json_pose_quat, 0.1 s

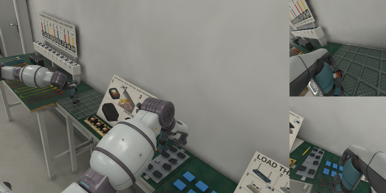R 787 -514 278, -1 1 -100, 100 0 -1, 22, tips 24 29 133, 25 87 135, 8 55 93. L 694 417 34, 22 -13 -97, -45 -89 2, 21, tips 24 -29 133, 25 -87 135, 8 -54 93. Base. Camera 303 -979 868, 51 71 -49, 83 -55 8
{"right": {"position": [0.787, -0.514, 0.278], "rotation": [0.005, -0.707, -0.708, -0.002], "gripper": 0.022, "thumb": [0.024, 0.029, 0.133], "index": [0.025, 0.087, 0.135], "middle": [0.008, 0.055, 0.093]}, "left": {"position": [0.694, 0.417, 0.034], "rotation": [0.038, 0.966, -0.227, 0.123], "gripper": 0.021, "thumb": [0.024, -0.029, 0.133], "index": [0.025, -0.087, 0.135], "middle": [0.008, -0.054, 0.093]}, "base": [0.000, 0.000, 0.000]}

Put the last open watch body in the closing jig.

{"right": {"position": [0.787, -0.515, 0.278], "middle": [0.008, 0.054, 0.093]}, "left": {"position": [0.695, 0.418, 0.029], "rotation": [0.036, 0.965, -0.227, 0.125]}}
